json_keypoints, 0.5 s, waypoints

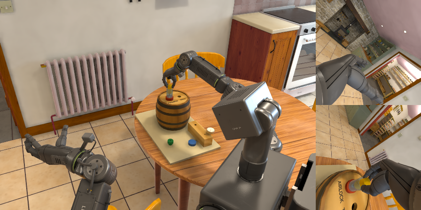R 653 -504 258, 4 -15 -99, 98 19 1, 17, tips 12 23 105, 20 51 105, 5 53 106, -8 36 47, -18 35 43. L 538 264 474, 88 -47 11, -47 -88 3, 81, tips 13 10 103, 18 -89 104, 3 -89 105, -11 -90 102, -24 -88 86. Base. Camera -69 580 949, 50 -68 -53, -80 -59 0
{"right": {"points": [648.0, -486.5, 376.2, 635.2, -507.7, 257.4, 671.1, -500.8, 257.9], "thumb": [12.4, 22.7, 104.7], "index": [20.4, 50.6, 105.5], "middle": [4.6, 53.0, 105.5], "ring": [-8.1, 35.9, 47.2], "little": [-18.2, 35.1, 42.6]}, "left": {"points": [432.6, 320.6, 461.5, 514.1, 220.1, 476.1, 561.7, 308.7, 472.6], "thumb": [12.6, 10.3, 103.3], "index": [17.8, -89.0, 104.3], "middle": [3.3, -89.5, 105.3], "ring": [-10.6, -90.1, 102.1], "little": [-23.6, -87.9, 85.7]}, "base": [0.0, 0.0, 0.000]}

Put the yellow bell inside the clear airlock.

{"right": {"points": [647.9, -486.5, 374.2, 629.5, -508.7, 255.3, 676.4, -499.7, 256.0], "thumb": [12.2, 16.1, 104.7], "index": [20.4, 59.6, 105.6], "middle": [4.6, 60.0, 105.7], "ring": [-8.0, 34.9, 48.3], "little": [-18.2, 35.1, 43.6]}, "left": {"points": [432.5, 320.6, 461.4, 514.0, 220.2, 476.1, 561.6, 308.8, 472.6]}, "base": [0.0, -0.1, 0.000]}
